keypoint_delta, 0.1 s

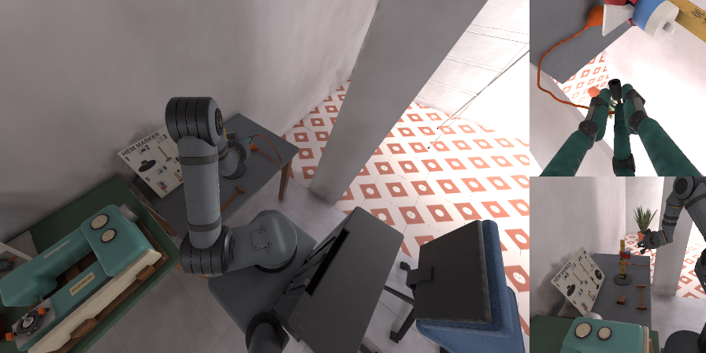R -78 589 615, 20 48 85, -94 -14 30, 18. Camera 878, 0 82 57, 100 0 0

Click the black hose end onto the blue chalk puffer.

R470505491515458513533470508
